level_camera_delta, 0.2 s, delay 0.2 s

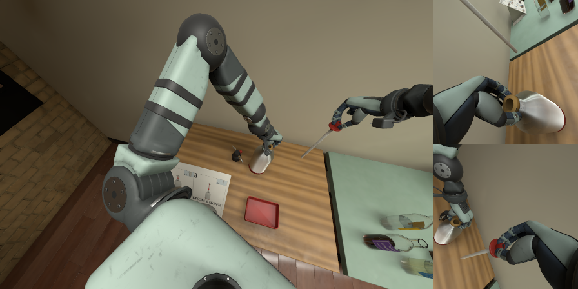R 367 334 285, 0 100 0, -17 0 99, 5, tips 12 30 104, 21 48 105, 5 46 105, -9 36 46. L 233 550 336, -1 100 0, -93 -1 -36, 33, tips 12 -13 105, 18 -59 105, 3 -59 105, -11 -56 102. Base. Head 40 58. Camera 773, 0 85 53, 100 0 0

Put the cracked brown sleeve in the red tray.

R500500500500500500495t502511496i498492497m501497499r500500500 L500476500500500500484t501487498i499508498m501503498r500500500 E499500
